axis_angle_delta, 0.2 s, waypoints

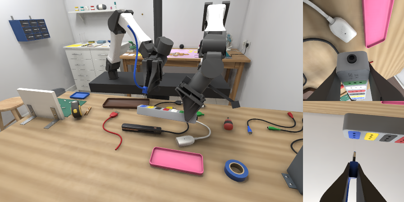R 471 24 977, 96 -20 -19, 20 98 0, 13. L 532 186 910, 23 -54 -81, 93 -13 35, 45. Camera 978 141 1227, -85 -17 -50, -17 98 -4

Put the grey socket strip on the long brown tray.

right position: 0.3 1.1 0.0; rotation: 0.29 0.35 -0.89 1.5; gripper: 0.3
left position: 2.3 1.4 0.5; rotation: 0.06 -0.98 -0.21 5.8; gripper: 3.4
